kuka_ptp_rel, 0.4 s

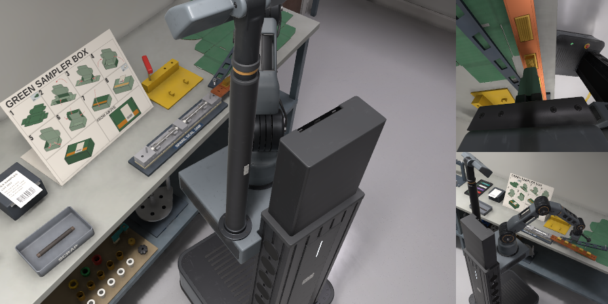R joints 34 39 92 0 50 -143, 475 -283 94, -1 1 -100, -95 -32 0, 0. Torso joints 490. Base. Camera -544 569 1168, 50 -38 -77, -59 -81 2

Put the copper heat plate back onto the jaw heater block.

PTP_REL {A1 0.51, A2 1.17, A3 -1.65, A4 1.31, A5 1.66, A6 -1.36}
GRIP(40.0)
